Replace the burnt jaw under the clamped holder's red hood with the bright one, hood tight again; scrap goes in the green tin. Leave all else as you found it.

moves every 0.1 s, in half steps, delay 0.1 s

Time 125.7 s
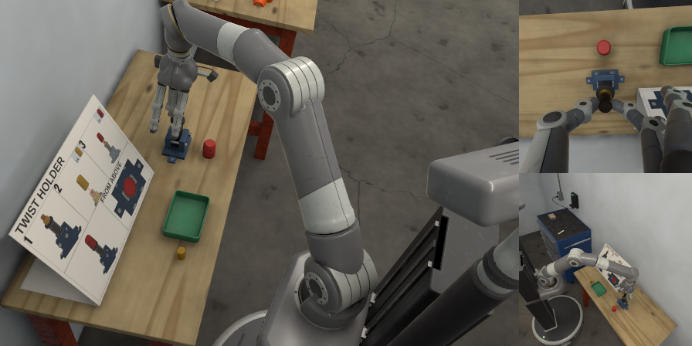C551 R481739490500600500475500403017t500478675i530599674m500518677r470600674e539648414

R506452471500496500500i500496502
R512460440500494500500r500498501
R518480413500492500500
R522504398498490500500
R522522398498490498500
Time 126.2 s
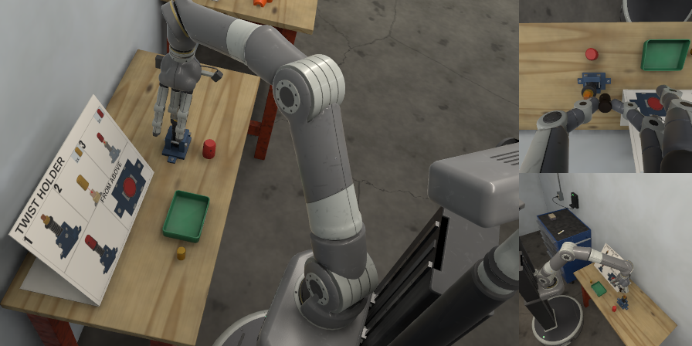C551 R484730476499600501480500402017t500478675i530594676m500518677r470596676e545638404

R522530398500490498500
R520536398500488500500
R520540400498488500500
R521546404498490498500
R520550408498490498500
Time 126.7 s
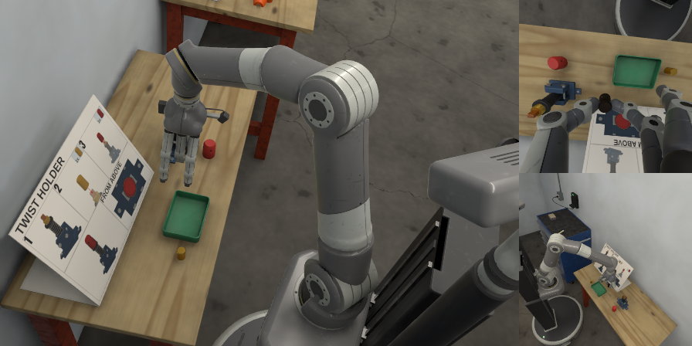C551 R490740448500600501491501400017t500478675i530594677m500518677r470596676e553627388

R518556413498490500500
R517560421500490500500
R512560442500492500500
R507556465498494500500
R504544485
